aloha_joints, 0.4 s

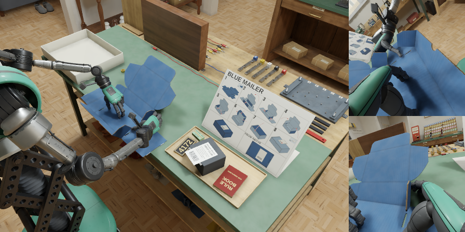R joints 19 32 -41 69 115 -20 -25, 515 -120 840, 9 77 -63, 99 -3 10, 96, tips 15 -22 118, 21 116 118, 4 116 119, -13 117 115, -28 114 95. L joints 38 25 -59 72 78 -55 -60, 449 36 837, 1 -1 -100, -9 100 -1, 76, tips 15 -1 124, 24 -92 125, 6 -92 125, -10 -40 66, -21 -39 59. Torso joints 400. Base. Camera -26 -940 1847, 47 53 -71, 74 -67 0
[0.658, 0.444, -1.023, 1.265, 1.354, -0.962, -1.047, 0.79, 0.015, -0.001, 0.124, 0.024, -0.092, 0.125, 0.006, -0.092, 0.125, -0.010, -0.040, 0.066, -0.021, -0.039, 0.059, 0.329, 0.567, -0.720, 1.199, 2.011, -0.345, -0.440, 1.00, 0.015, -0.022, 0.118, 0.021, 0.116, 0.118, 0.004, 0.116, 0.119, -0.013, 0.117, 0.115, -0.028, 0.114, 0.095, 0.400, 0.000, 0.000, 0.000]

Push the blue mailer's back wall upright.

[0.650, 0.439, -1.025, 1.240, 1.358, -0.958, -1.064, 0.82, 0.017, 0.001, 0.124, 0.024, -0.092, 0.125, 0.006, -0.091, 0.126, -0.009, -0.040, 0.066, -0.021, -0.039, 0.059, 0.269, 0.539, -0.641, 1.223, 2.035, -0.350, -0.550, 1.00, 0.015, -0.011, 0.124, 0.021, 0.104, 0.124, 0.004, 0.104, 0.125, -0.013, 0.105, 0.122, -0.028, 0.102, 0.103, 0.399, 0.000, 0.000, 0.000]
